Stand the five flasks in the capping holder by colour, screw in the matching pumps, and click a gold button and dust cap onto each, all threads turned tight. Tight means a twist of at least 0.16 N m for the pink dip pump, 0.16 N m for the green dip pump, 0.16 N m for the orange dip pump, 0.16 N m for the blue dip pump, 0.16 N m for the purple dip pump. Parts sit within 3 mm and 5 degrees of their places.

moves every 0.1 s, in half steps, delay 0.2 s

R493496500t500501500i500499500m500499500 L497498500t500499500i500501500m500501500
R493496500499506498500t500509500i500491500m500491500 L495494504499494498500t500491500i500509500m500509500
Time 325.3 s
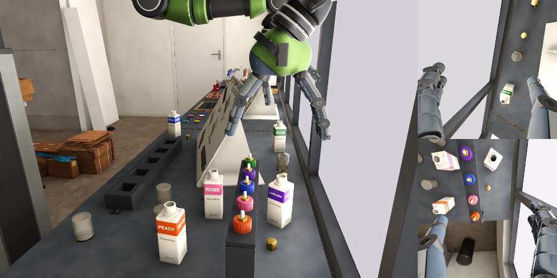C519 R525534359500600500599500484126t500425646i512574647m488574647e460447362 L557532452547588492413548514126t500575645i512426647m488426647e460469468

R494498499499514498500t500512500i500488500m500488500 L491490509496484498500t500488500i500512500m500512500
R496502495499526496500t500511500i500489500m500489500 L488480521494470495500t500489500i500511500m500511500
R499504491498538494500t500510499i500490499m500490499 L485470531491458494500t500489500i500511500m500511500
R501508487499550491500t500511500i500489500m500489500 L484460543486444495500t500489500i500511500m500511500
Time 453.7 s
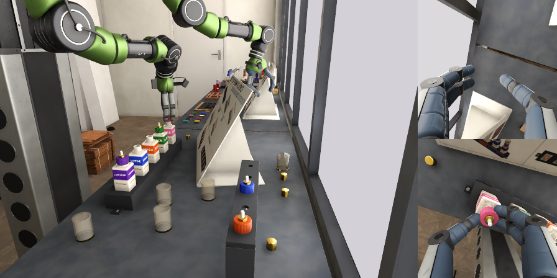C519 R460561497502600493533493406019t500482644i512519646m488518646e419491412 L559550559534594493406534501040t500529646i512472647m488472647e481472525

hold
R498500497499500498500
R498504497
R498506497
R498508497
R498508497500510500500
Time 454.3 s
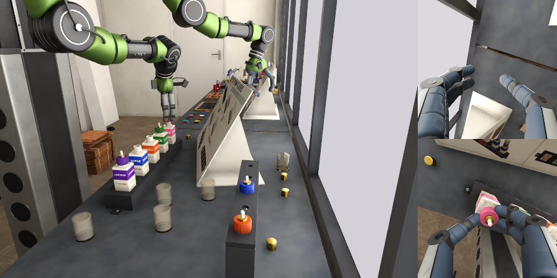C519 R460562496503600493533492406019t500482644i512519646m488518646e419491412 L559550559534594493406534501040t500529646i512472647m488472647e481472525

R499506498500528500500
R499502498500552500500
R499500498500576500500
R499500498502584499500
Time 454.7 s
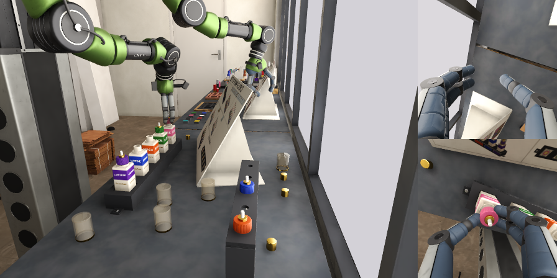C519 R460563496501600492520492402019t500482644i512519646m488518646e418491411 L559550559534594493406534501040t500529646i512472647m488472647e481472525

R500500500502576499500
R500500500502556499500
R500500500502532499500t500511497m500488496
hold
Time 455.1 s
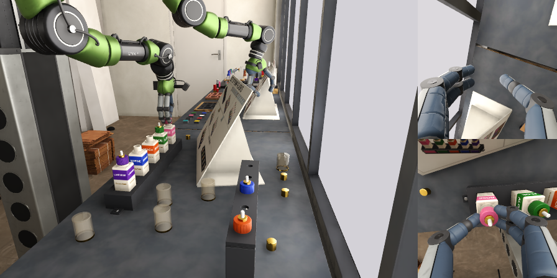C519 R460563496498600492477492403019t500482644i512519646m488518646e416492409 L559550559534594493406534501040t500529646i512472647m488472647e481472525

hold
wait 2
R498500497500498500500t500505498i500496499m500494498
R498500497498492501500t500500499i500499500m500499500
R498498497497470500500t500499500i500501500m500502500
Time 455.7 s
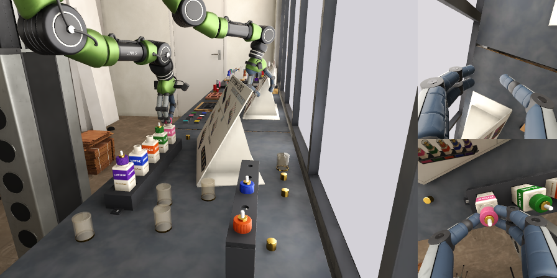C519 R460563497498600493471493405019t500482645i512519646m488518646e415492409 L559550559534594493406534501040t500529646i512472647m488472647e481472525

R496496498497442500500t500498500i500503500m500503500
R496494498494404499500t500497500i500504500m500504500
R494492499494376499500t500494500i500505500m500505500
R494492499494358499500t500493500m500505500
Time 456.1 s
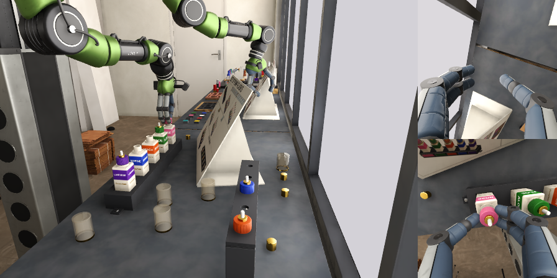C519 R460563496500600490499490400025t500479645i512521646m488521646e417491410 L559550559534594493406534501040t500529646i512472647m488472647e481472525

R494494499496352498500t500496500m500503500
R494496499497348500500
R495496496498348501500
R495498496500348503500
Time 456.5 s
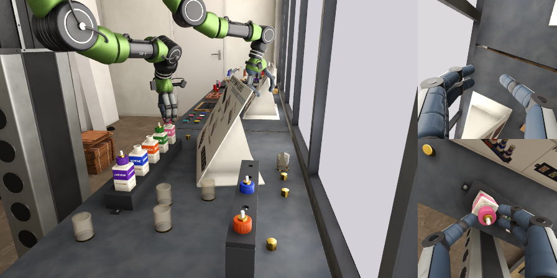C519 R460562496509599490565487425035t500473645i512525646m488525646e421489416 L559550559534594493406534501040t500529646i512472647m488472647e481472525

R496498495500350503500
R498498494498350501500
R498498494498350501500
R498498494497348500500
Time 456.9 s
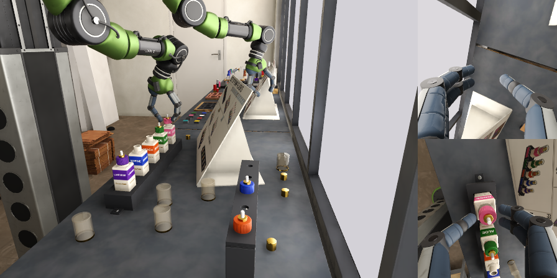C519 R460562496513599501599487502035t500473645i512525646m488525646e426485424 L559550559534594493406534501040t500529646i512472647m488472647e481472525

R499498496497348500500
R500496497497348500500
R500498497497350500500
R499498496497350500500
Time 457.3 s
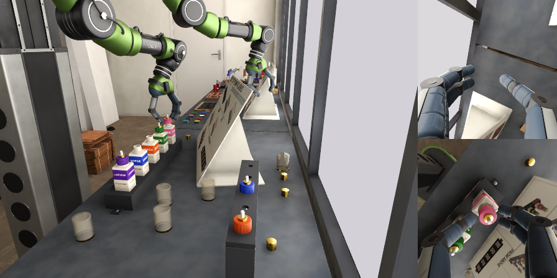C519 R460562495508599511562486578035t500473645i512525646m488525646e426483429 L559550559534594493406534501040t500529646i512472647m488472647e481472525

R500498497497350500500
R500498497496348498500
R502498499498348497500
R500498500499348498500
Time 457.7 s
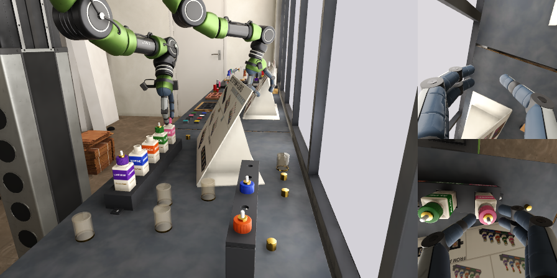C519 R461562495496599512470487595035t500473645i512525646m488525646e422484428 L559550559534594493406534501040t500529646i512472647m488472647e481472525

R500500500499348498500
R500498500499348498500
R500498500500350497500
R498500501502350499500
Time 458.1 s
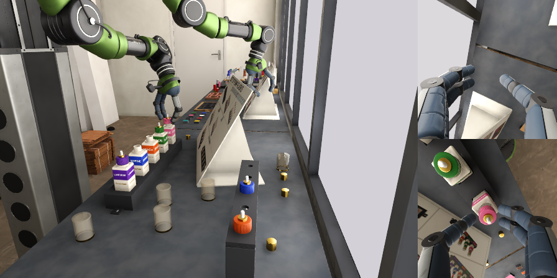C519 R461562495489599505413487547035t500473645i512525646m488525646e418488421 L559550559534594493406534501040t500529646i512472647m488472647e481472525

R497502502502354499500t500503500i500496500m500496500
R498502504502372499500t500509500
R498502504503400498500t500506500i500496500m500496500
R498502501502462499500i500496500m500496500
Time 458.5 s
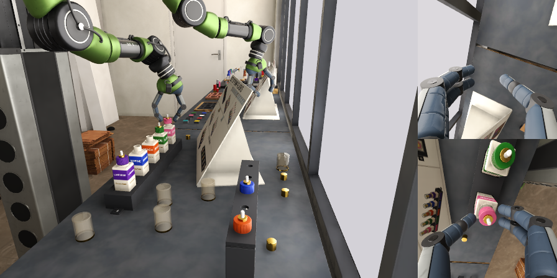C519 R461562496489599493411487456029t500477645i512523646m488523646e416490414 L559550559534594493406534501040t500529646i512472647m488472647e481472525

R499502498503524500500t500503500i500496500m500496500
R498502494503582500500i500496500m500496500
R498500494502620499500i500499500m500499500
R498500494502640499500t500507497i500496498m500495498
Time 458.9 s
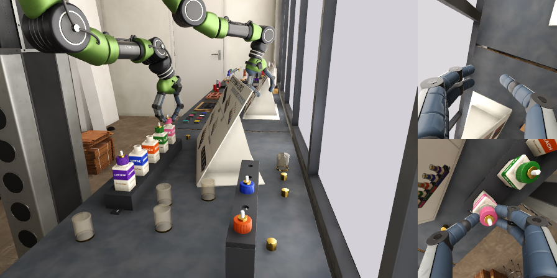C519 R461562496490599493416488448023t500480645i512520646m488520647e416491413 L559550559534594493406534501040t500529646i512472647m488472647e481472525

R499500496499650498500t500512495i500492497m500491497
R499500496499652498500t500512495i500491497
R499500496499652498500t500512496i500490497m500490497
R496500495499650498500
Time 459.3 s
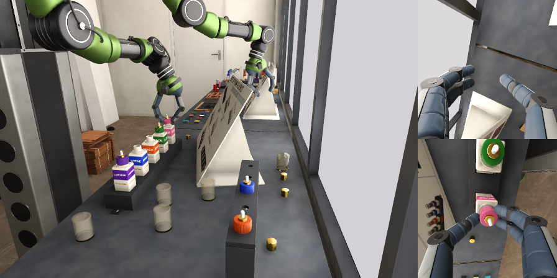C519 R461563495488599503404487523020t500482644i512519646m488519646e418488420 L559550559534594493406534501040t500529646i512472647m488472647e481472525

R496498495499650498500
R495498496500650500500t500511496
R495498496500650500500
R493498497500650500500
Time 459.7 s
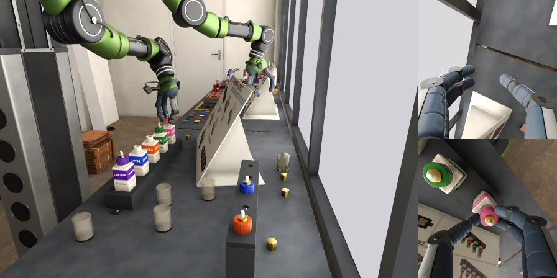C519 R460563495495599511456488589020t500482644i512519646m488519646e422485428 L559550559534594493406534501040t500529646i512472647m488472647e481472525

R494498499500652500500
R494498499501652502500
R496498501501652502500
R496498501501650502500
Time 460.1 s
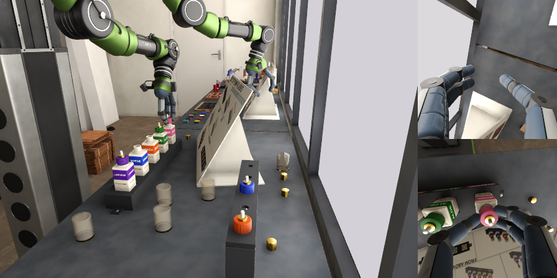C519 R460563495508599511550487586020t500482644i512519646m488519646e426483430 L559550559534594493406534501040t500529646i512472647m488472647e481472525

R497498502501650502500
R497500502501650502500
R498500501503652500500
R498500501503652500500
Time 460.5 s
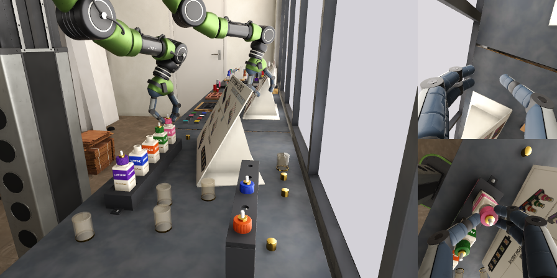C519 R460563496513599502598487517020t500482644i512519646m488519646e426485426 L559550559534594493406534501040t500529646i512472647m488472647e481472525

R498500501503652500500
R500500500503652500500
R500498500502652499500
R502498499502650499500
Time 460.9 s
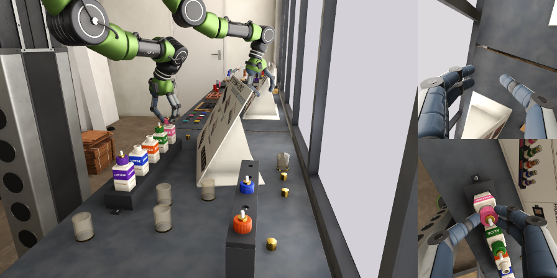C519 R460563496511599492582487444020t500482644i512519646m488519646e422488418 L559550559534594493406534501040t500529646i512472647m488472647e481472525

R503498500503646498500
R501500502503628498500
R500500500502604496500
R500498500502566496500
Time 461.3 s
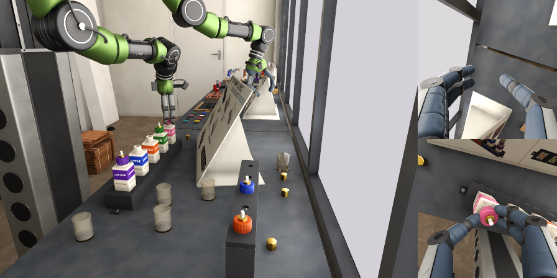C519 R460563496501599487511487401020t500482644i512519646m488519646e418491412 L559550559534594493406534501040t500529646i512472647m488472647e481472525

hold
hold
hold
hold
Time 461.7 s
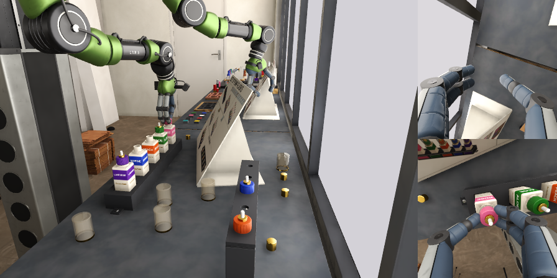C519 R460563496497599488474488404020t500482644i512519646m488519646e416491411 L559550559534594493406534501040t500529646i512472647m488472647e481472525

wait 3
R498498497
hold
hold
R498498497500498500500t500505498i500495498m500495498
R499496498500492500500t500500501i500499500m500499500
R496496498500470500500t500499500i500502500m500502500
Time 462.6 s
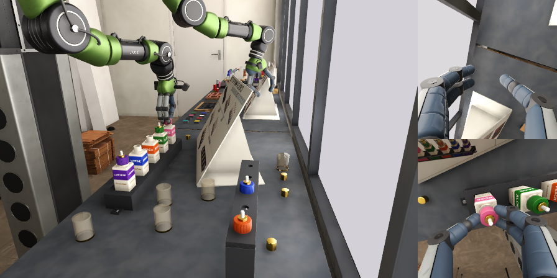C519 R460563496497599488474488404021t500481644i512519646m488519646e416491411 L559550559534594493406534501040t500529646i512472647m488472647e481472525

R496494498500442500500t500498500i500503500m500503500
R495494496498406501500t500497499i500504500m500504500
R494494499498376501500t500497500i500504500m500504500
R494496499500358500500t500497500
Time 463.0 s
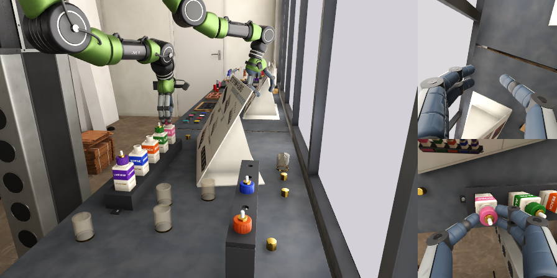C519 R460562496502599487510487401027t500478644i512522646m488522646e417491411 L559550559534594493406534501040t500529646i512472647m488472647e481472525

R494496499501350502500
R493496497501350502500
R496496498500348503500
R496498495500348503500m500501500
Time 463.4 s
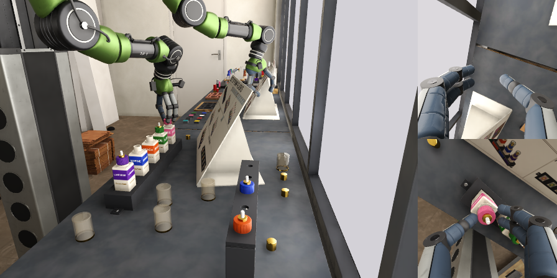C519 R460562495511599491575486435032t500476645i512525646m488524647e422489417 L559550559534594493406534501040t500529646i512472647m488472647e481472525

R496498495498348501500t500499500
R496498495498350501500t500498501
R496498495498350501500i500501500
R499498496496350501500
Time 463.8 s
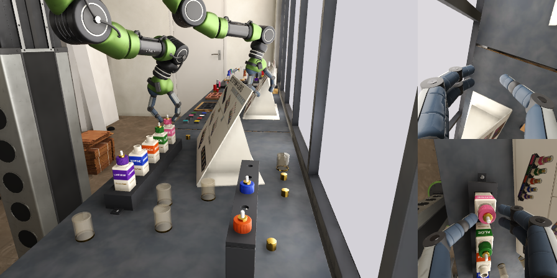C519 R460562495513599503598486516033t500475645i512525646m488525647e426485424 L559550559534594493406534501040t500529646i512472647m488472647e481472525

R499498496496350501500
R499498496497350500500
R499498496497348500500
R502498496497348500500
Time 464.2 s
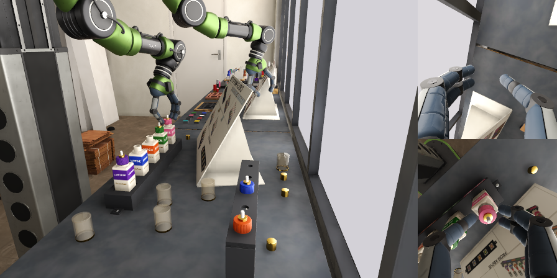C519 R460562495506599512541487590035t500474646i512525646m488525647e426483430 L559550559534594493406534501040t500529646i512472647m488472647e481472525

R502498496497348500500
R500498497497350500500
R502498499499350498500
R500498500499348498500
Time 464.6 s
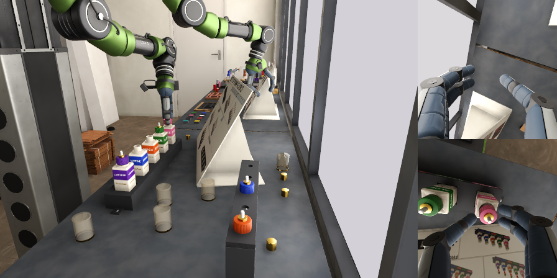C519 R461562495496599512467487594035t500474646i512525646m488525647e422485428 L559550559534594493406534501040t500529646i512472647m488472647e481472525

R500500500499348498500
R498498501499348498500
R498498501500350497500
R498500501502350499500
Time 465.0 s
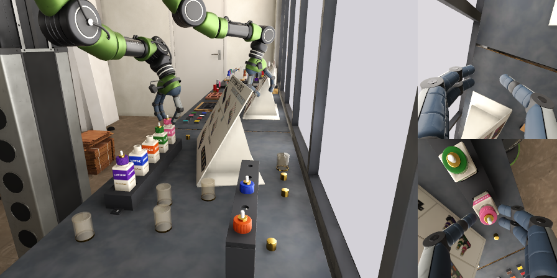C519 R461562495487599502404487524035t500474646i512526646m488525647e418488421 L559550559534594493406534501040t500529646i512472647m488472647e481472525

R498502501502352499500t500504500i500496500m500496500
R500502503502370499500t500505500m500495500
R500502503503402498500t500505500i500495500m500495500
R498502501504462499500t500505500i500495500m500495500
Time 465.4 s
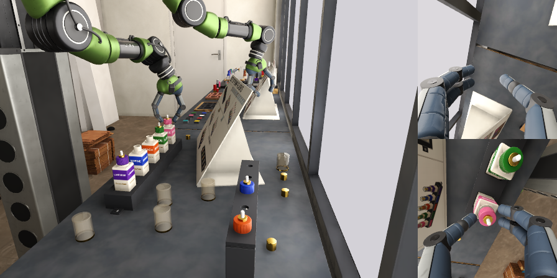C519 R461562495490599492417487446028t500477646i512522646m488522647e416491413 L559550559534594493406534501040t500529646i512472647m488472647e481472525

R499502498503524500500t500504500i500495500m500495500
R496502495501582502500t500502499i500499499m500498499
R498502494500622500500t500506498i500497499m500495498
R498500494500642497500t500511496i500494498m500492497
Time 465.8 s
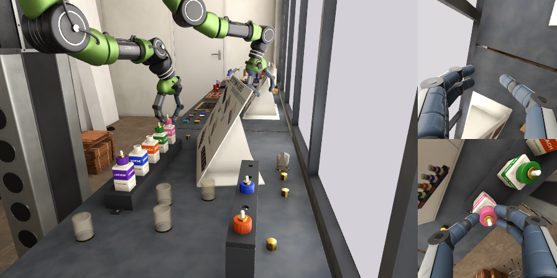C519 R461563495488599495410487459022t500480646i512519646m488519647e416491413 L559550559534594493406534501040t500529646i512472647m488472647e481472525

R499498496500650497500t500513495i500492497m500491497
R499498496500652497500i500492497m500490497
R499498496499652498500t500512495i500490497m500489496
R498498497499652498500
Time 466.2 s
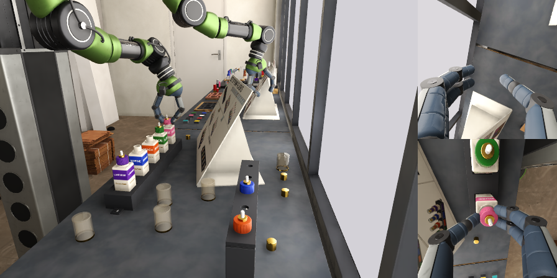C519 R461563495489599506410487542019t500482644i512518646m488519646e417489420 L559550559534594493406534501040t500529646i512472647m488472647e481472525

R495498496500652500500t500512496
R495498496500652500500
R495498496498652501500
R494496499498652501500
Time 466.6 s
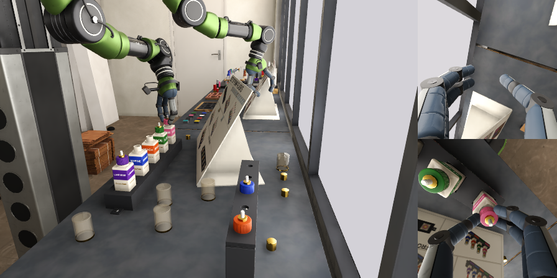C519 R460563495496599512465487593019t500482645i512518646m488518646e422485427 L559550559534594493406534501040t500529646i512472647m488472647e481472525

R494496499498652501500
R494498499501652502500
R494498499501652502500
R496498501503652500500
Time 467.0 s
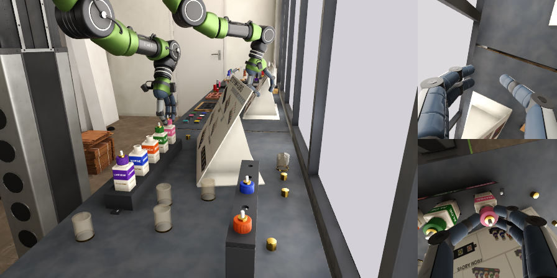C519 R460563495509599510558487581019t500482645i512518646m488518646e426483430 L559550559534594493406534501040t500529646i512472647m488472647e481472525

R494498502501652502500
R495498504503652500500
R496498505504652502500
R498498504504652499500
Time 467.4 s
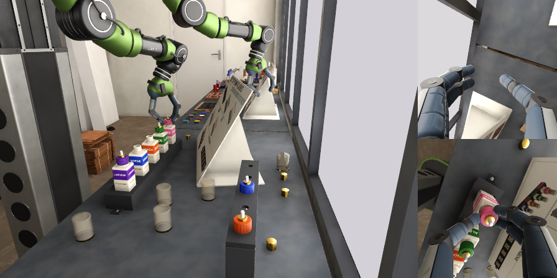C519 R460563495514599499599486508019t500482645i512518646m488518646e426485426 L559550559534594493406534501040t500529646i512472647m488472647e481472525

R498498504504654499500
R500498503504654499500
R502498503504654499500
R502498503505652496500
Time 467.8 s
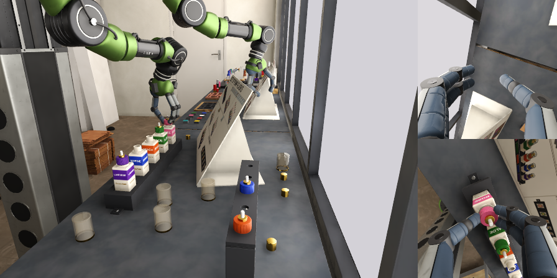C519 R460564495510599490576486437019t500482645i512518646m488518646e422488418 L559550559534594493406534501040t500529646i512472647m488472647e481472525

R502498503505648496500
R502498503505630496500
R501498502505604496500
R501498502505566496500
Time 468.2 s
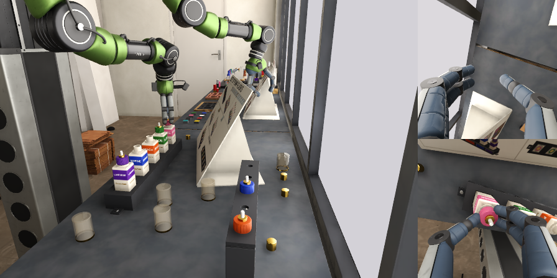C519 R460564496499599486495486401019t500482645i512518646m488518646e418491412 L559550559534594493406534501040t500529646i512472647m488472647e481472525

hold
Rt500510497i500492498m500491498
Rt500508498i500494498m500493498
hold
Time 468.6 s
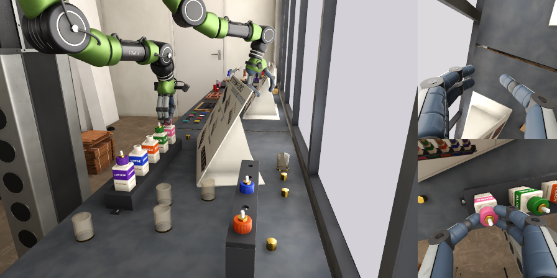C519 R460564496497599488474488404019t500482645i512518646m488518646e416491410 L559550559534594493406534501040t500529646i512472647m488472647e481472525

Rt500508497
Rt500504499i500497499m500496499
R497498500500498500500t500500499i500500501m500499500
R497496500500484500500t500499500i500501500m500502500
R497496500498460501500t500498500i500503500m500503500
R496494498497426500500t500497500i500504500m500504500
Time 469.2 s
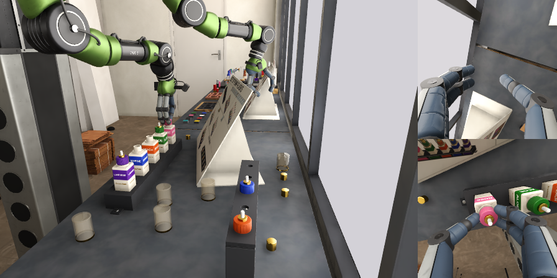C519 R460563496498599488479488403023t500480645i512519647m488520647e416491411 L559550559534594493406534501040t500529646i512472647m488472647e481472525

R495494496498394501500t500494500i500506500m500505500
R493494497500372500500i500504500
R494496499501362502500
R494496499501358502500i500501500
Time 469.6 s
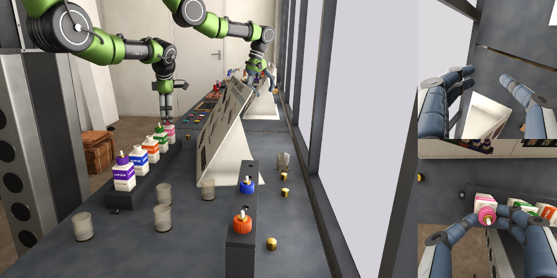C519 R460563495504599487528486405033t500475645i512524647m488524647e419490413 L559550559534594493406534501040t500529646i512472647m488472647e481472525

R496498498501358502500
R496498498501356502500
R498498497500356503500
R496498495498356501500
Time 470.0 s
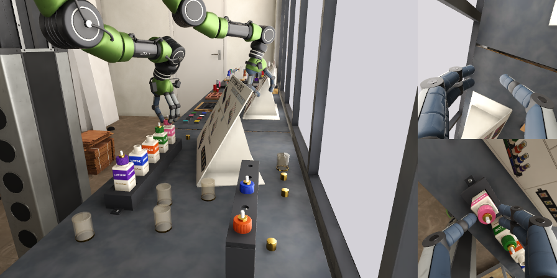C519 R460563495512599495589487456035t500474645i512525647m488525647e423488419 L559550559534594493406534501040t500529646i512472647m488472647e481472525

R498498494498358501500
R498498494498358501500
R499498496497358500500
R498498497497358500500
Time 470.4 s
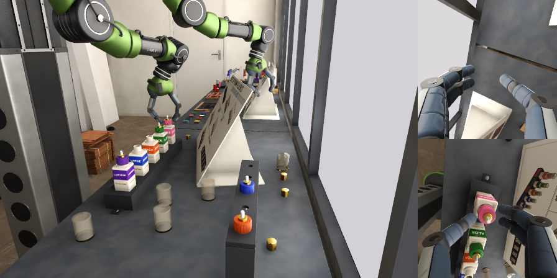C519 R460563495512599506588487545035t500474645i512525647m488525647e426485426 L559550559534594493406534501040t500529646i512472647m488472647e481472525

R498498497497358500500
R499498496496358501500
R500498497497356500500
R502498499497356500500
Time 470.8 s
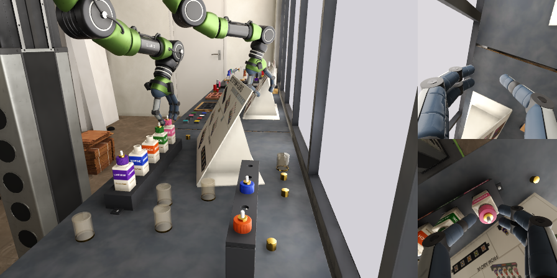C519 R460563495504599512527487596035t500474645i512525647m488525647e425483430 L559550559534594493406534501040t500529646i512472647m488472647e481472525

R500498497497356500500
R500498497497358500500
R499498498499358498500
R500498500499356498500
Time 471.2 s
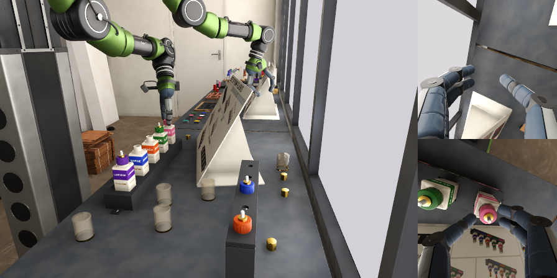C519 R461563495494599511456488589035t500474645i512525647m488525647e422485428 L559550559534594493406534501040t500529646i512472647m488472647e481472525

R500500500499356498500
R500502500499368498500t500508500i500492500m500491500
R497504500502388499500t500502500i500498500m500498500
R498502501502420499500t500510497i500492498m500492498
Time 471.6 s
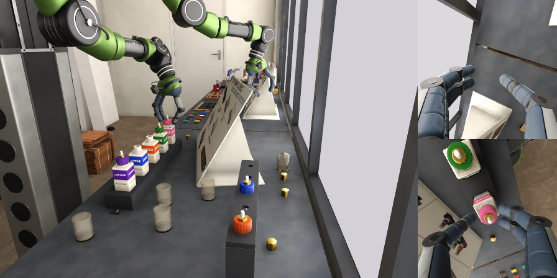C519 R461563495488599503405488529032t500475645i512524647m488524647e418488420 L559550559534594493406534501040t500529646i512472647m488472647e481472525

R499502498502456499500t500505500i500495500m500494500
R499500498t500503500m500495500
Rt500503499i500497499m500496499
Rt500513494i500490495m500489495
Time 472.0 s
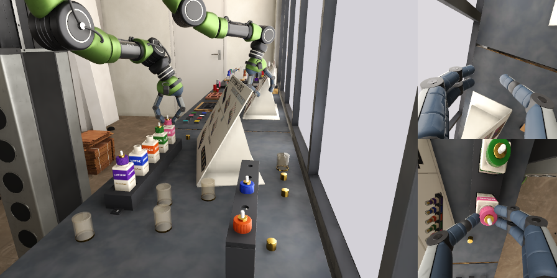C519 R461563495488599499401488494022t500480645i512519647m488519647e416490417 L559550559534594493406534501040t500529646i512472647m488472647e481472525

Rt500522489i500483492m500482492
hold
Rt500521490i500484494m500481492
R498498497500514500500
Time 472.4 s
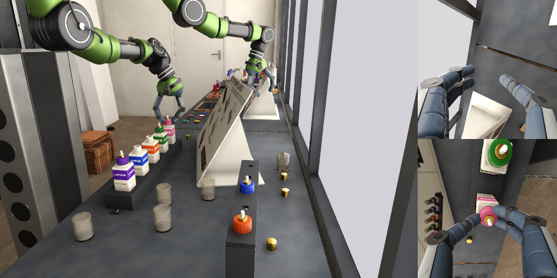C519 R461563495488599499401488494018t500483643i512517645m488519646e416490417 L559550559534594493406534501040t500529646i512472647m488472647e481472525

R498498497500538500500t500520491
R498498497500572500500
R496500495500606500500
R496500495500628500500
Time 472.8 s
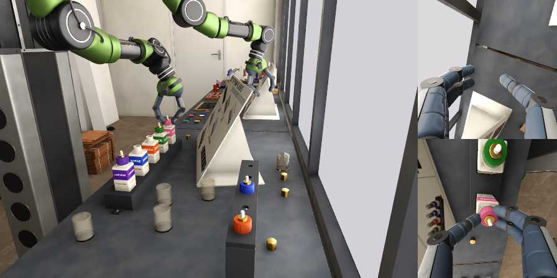C519 R461563495488599501401488512018t500483643i512517645m488519646e417489418 L559550559534594493406534501040t500529646i512472647m488472647e481472525

R496500495499640498500
R495500496499644498500
R495500496499646498500
R495500496500646500500
